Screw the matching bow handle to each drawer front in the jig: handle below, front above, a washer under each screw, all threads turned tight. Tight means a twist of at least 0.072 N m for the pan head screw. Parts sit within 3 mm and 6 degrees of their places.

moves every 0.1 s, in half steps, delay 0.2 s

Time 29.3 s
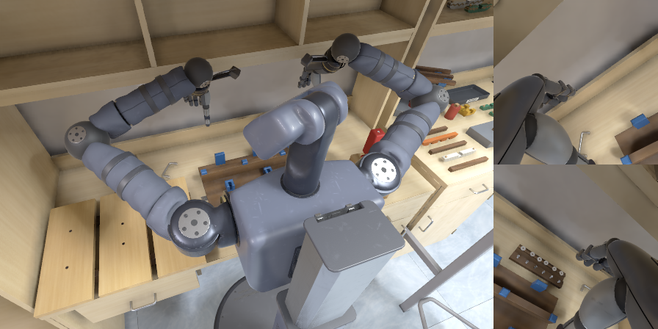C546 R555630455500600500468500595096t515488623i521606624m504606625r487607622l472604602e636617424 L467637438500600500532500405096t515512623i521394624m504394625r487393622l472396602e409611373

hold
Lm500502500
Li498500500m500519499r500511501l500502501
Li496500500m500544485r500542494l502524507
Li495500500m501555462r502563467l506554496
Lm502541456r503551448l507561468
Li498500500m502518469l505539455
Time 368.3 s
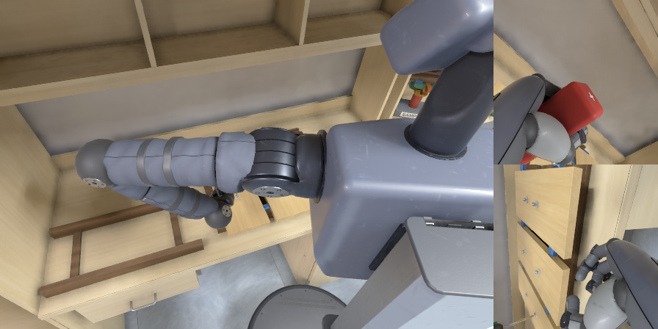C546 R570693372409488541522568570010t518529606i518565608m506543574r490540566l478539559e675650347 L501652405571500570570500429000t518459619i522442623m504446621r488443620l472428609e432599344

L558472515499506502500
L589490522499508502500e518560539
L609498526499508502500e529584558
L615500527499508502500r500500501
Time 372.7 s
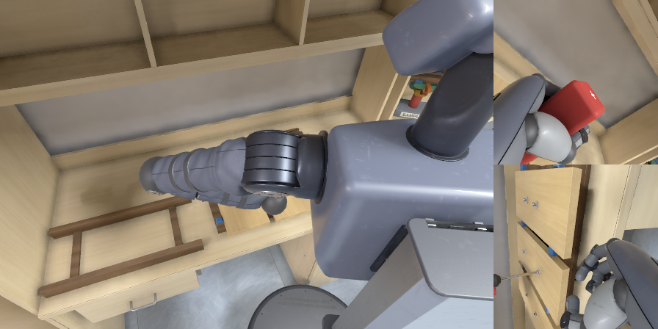C546 R570693371409488541522568570010t518529606i518565608m506543574r490540566l478539559e675650347 L543655414578502563563502422000t521459619i522442623m504446621r487444620l473429609e448631364

hold
hold
hold
hold
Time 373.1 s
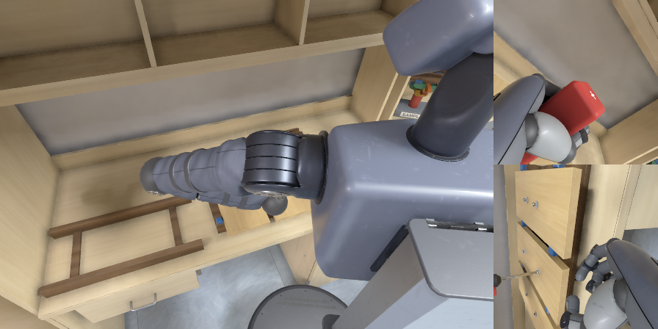C546 R570693371409488541522568570010t518529606i518565608m506543574r490540566l478539559e675650347 L542655414577502564564502423000t521459619i522442623m504446621r487444620l473429609e448631364

hold
hold
L498514499
L498506501499504498500
L498498501499500498500e499494504
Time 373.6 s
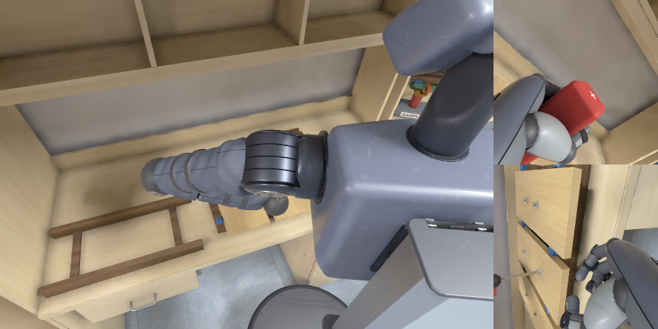C546 R570693371409488541522568570010t518529606i518565608m506543574r490540566l478539559e675650347 L542655414576502565565502424000t521459619i522442623m504446621r487444620l473429609e449632364

L498494501499496498500e505500506
L498492501499494498500e505504504
L498486501500494500500e503502503
L498480501500494500500
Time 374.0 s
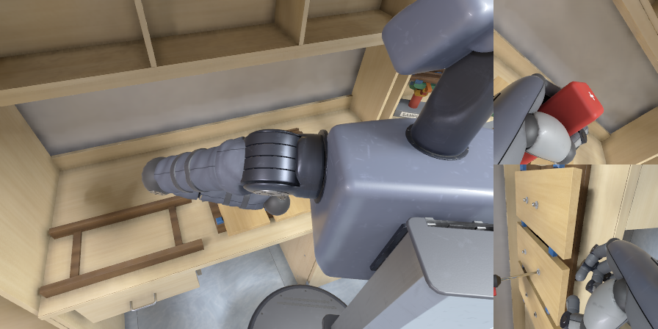C546 R570693372409488541522568570010t518529606i518565608m506543574r490540566l478539559e675650347 L542655415574503567567501426000t519459619i522442623m504446621r487444620l472429609e450632364

L497466512
L490464528499502502500
L478474562499506502500
L469492593500510500500
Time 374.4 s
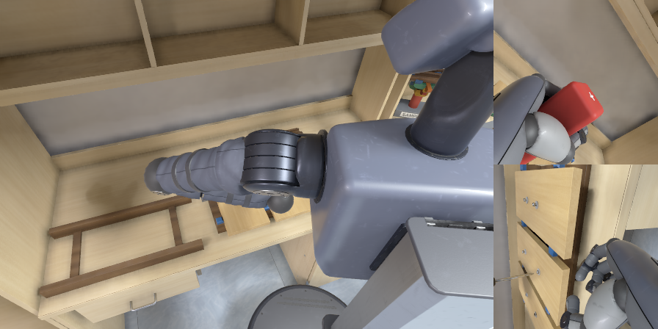C546 R570693372409488541522568570010t518529606i518565608m506543574r490540566l478539559e675650347 L541649417571502570570500429000t519459619i522442623m504446621r487444620l472429609e449630365

L463500606500510500500
L464502602500510500500e485456514
L473508578500508500500t503477489
L482516549
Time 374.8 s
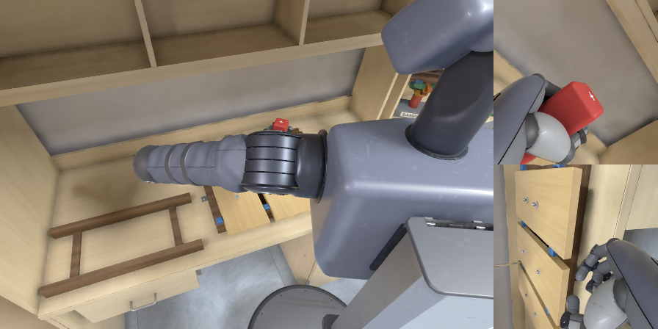C546 R570693372409488541522568570010t518529606i518565608m506543574r490540566l478539559e675650347 L536648433575501566566501425000t519459619i522442623m504446621r487444620l472429609e445623367

L491514522499502502500
hold
hold
hold
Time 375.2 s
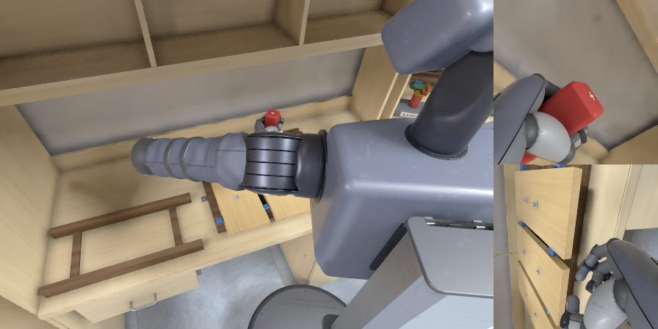C546 R570693372409488541522568570010t518529606i518565608m506543574r490540566l478539559e675650347 L532650445578501562562501422000t519459619i522442623m504446621r487444620l472429609e445620369

hold
hold
L502500499
hold
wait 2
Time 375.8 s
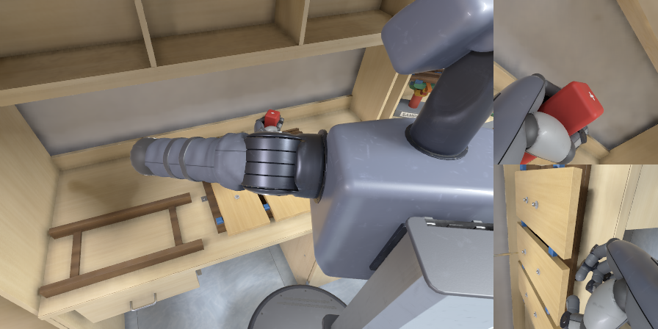C546 R570693372409488541522568570010t518529606i518565608m506543574r490540566l478539559e675650347 L532650445578501562562501422000t519459619i522442623m504446621r487444620l472429609e445620369

L499508498t504477489r500499500
L499516496500498500500
L501518496
L501512498r501502500
L501510498
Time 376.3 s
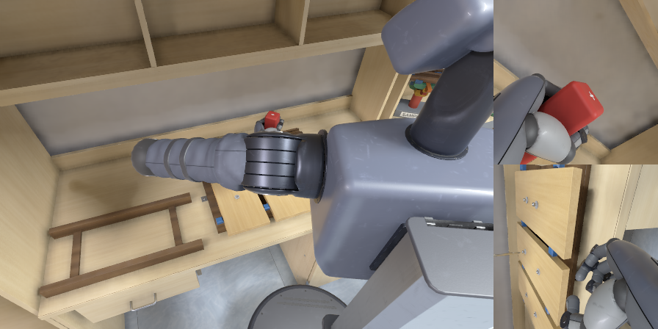C546 R570693372409488541522568570010t518529606i518565608m506543574r490540566l478539559e675650347 L532652445578501563563501422000t520459619i522442623m504446621r487443620l472429609e445621369

L501512498
L501516498r500499500
L500518500r499498501
L500518500
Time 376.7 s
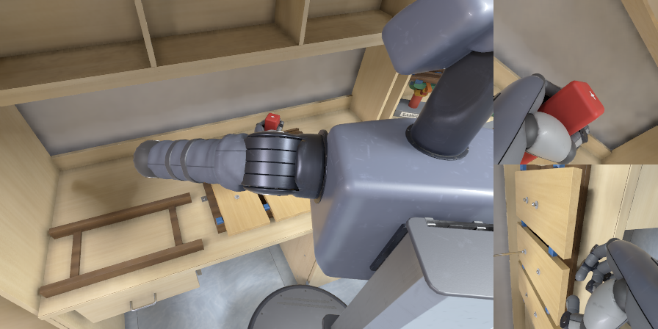C546 R570693371409488541522568570010t518529606i518565608m506543574r490540566l478539559e675650347 L532654444577501563563502423000t521459619i522442623m504446621r488444620l473429609e446622369

L498518499r500501500
L499520498r500499500
hold
L499520498
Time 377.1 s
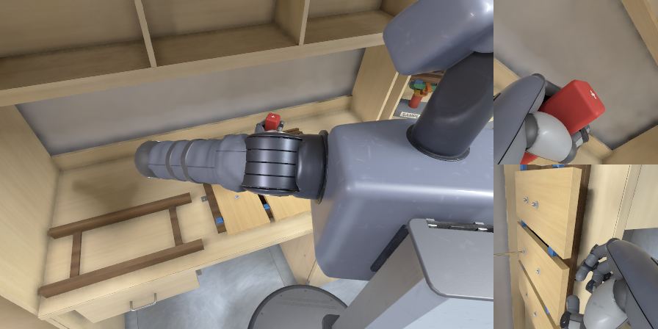C546 R570693371409488541522568570010t518529606i518565608m506543574r490540566l478539559e675650347 L532654445577501563563502423000t522459619i522442623m504446621r487443621l473429609e446622369

Lt498477489r500501499
L498522499
hold
Lr500503499
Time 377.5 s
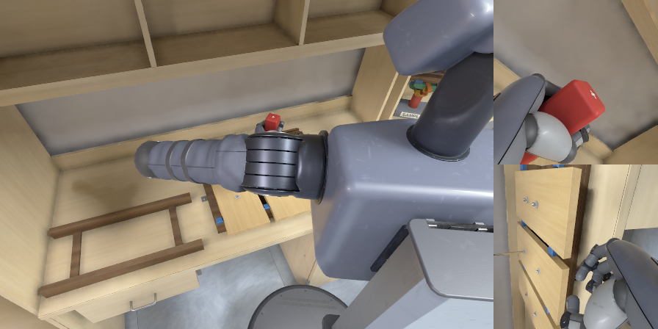C546 R570693371409488541522568570010t518529606i518565608m506543574r490540566l478539559e675650347 L532654444577502563563503423000t522459619i522442623m504446621r488442621l473429609e446622369

hold
hold
Lr500499501
hold
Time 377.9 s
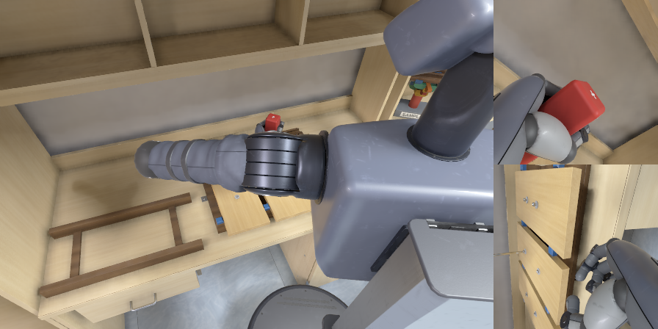C546 R570693371409488541522568570010t518529606i518565608m506543574r490540566l478539559e675650347 L532654445577502563563503423000t522459619i522442623m504446621r488445620l473429609e446622369

hold
Lr500498500
hold
hold
